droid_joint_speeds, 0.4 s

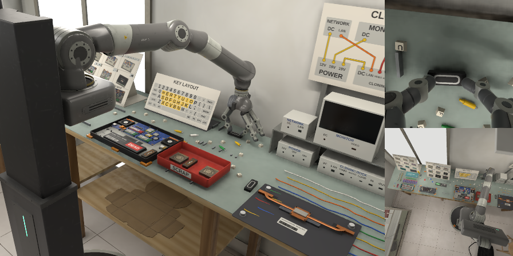R joints 10 85 -21 40 6 68 45, 768 -215 38, 0 0 -100, 2 -100 0, 43, tips 0 -35 176, 30 115 164, 0 32 178, -30 112 167. Torso joints 909. Base. Camera -566 -876 768, 74 50 -45, 59 -81 6

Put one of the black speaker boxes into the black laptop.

[-0.14, -0.48, 0.05, 0.66, 0.01, -0.20, -0.17, 0.81, 0.000, 0.000, 0.000, 0.000, -0.025, 0.015, 0.000, 0.000, 0.000, 0.000, -0.018, 0.012, 0.000, 0.000, 0.000, 0.000]
